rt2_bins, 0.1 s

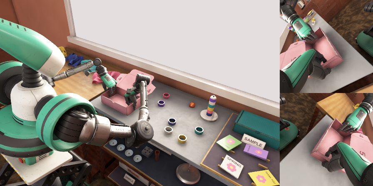R 534 -75 827, 2 -19 -98, -1 98 -19, 0, tips 15 34 125, 19 52 121, 6 46 62, -10 43 56, -22 42 51. L 535 128 829, 3 8 -100, -2 100 8, 0, tips 16 -35 123, 18 -54 122, 7 -45 59, -10 -43 56, -22 -42 51. Base. Camera -201 -716 1590, 65 52 -56, 63 -78 0

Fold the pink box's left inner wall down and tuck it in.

0 128 128 130 134 128 130 255 128 128 128 129 129 128 128 128 128 128 128 128 128 128 128 128 128 132 126 127 128 255 128 128 128 128 128 128 128 128 128 128 128 128 128 128 128 128 128 128
